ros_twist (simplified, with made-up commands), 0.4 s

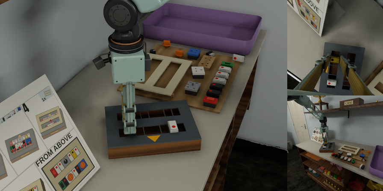R 1014 169 90, 1 0 -100, 52 -85 1, 45. Base. Camera 614 936 758, 35 -75 -56, -91 -41 -1

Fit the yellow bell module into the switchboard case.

twist: {linear: {x: 0.001, y: 0.000, z: -0.023}, angular: {x: 0.00, y: 0.00, z: 0.00}}
gripper: {position: 0.036}
cmd_vel: {linear: {x: 0.000, y: 0.000}, angular: {z: 0.000}}
